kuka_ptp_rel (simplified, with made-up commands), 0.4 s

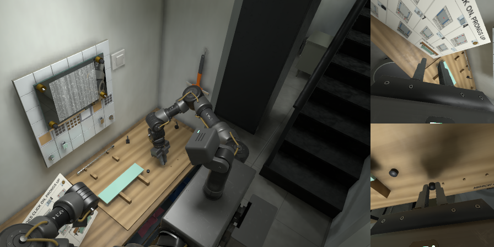R joints 94 37 -124 100 -67 15 -26, 437 -308 59, -31 2 -95, -5 -100 0, 17. L joints 129 39 -125 139 -58 -12 -132, 467 238 267, 41 -11 -91, 61 -70 36, 30. Torso joints 763. Base. Camera -57 506 1315, 31 -64 -70, -84 -54 12

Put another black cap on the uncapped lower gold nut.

R: PTP_REL {A1 9.92, A2 1.39, A3 2.59, A4 7.36, A5 -1.45, A6 -3.11, A7 5.96}
R: GRIP(9.0)
L: PTP_REL {A1 0.30, A2 -0.11, A3 0.12, A4 -0.01, A5 -0.08, A6 0.36, A7 0.16}
SET_torso({t1 -1.9})
